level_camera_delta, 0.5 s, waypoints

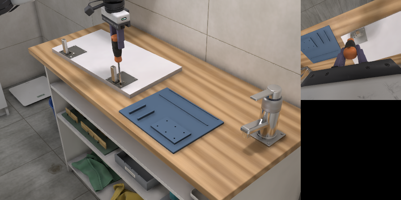R -132 581 1184, 0 100 0, -56 0 83, 31. Camera 778, -2 57 82, 100 4 0

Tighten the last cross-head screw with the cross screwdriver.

R498501497500635500491
